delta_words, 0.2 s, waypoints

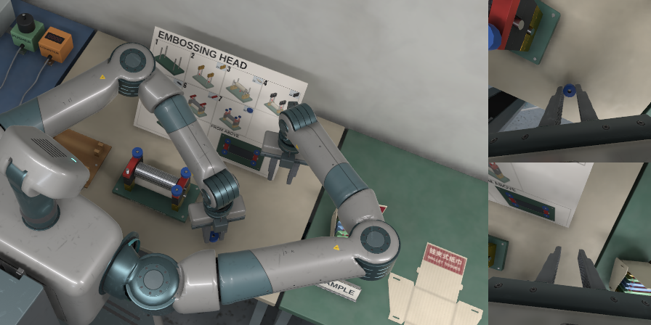R 246 1506 826, -1 100 0, 98 1 -18, 38. L 83 1582 686, 1 100 0, 97 -1 25, 27. Base. Camera 1617, 9 86 49, 99 -10 0

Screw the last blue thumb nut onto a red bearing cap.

R right 0 L left 32 up 57 away 15 ccw 22 close 27
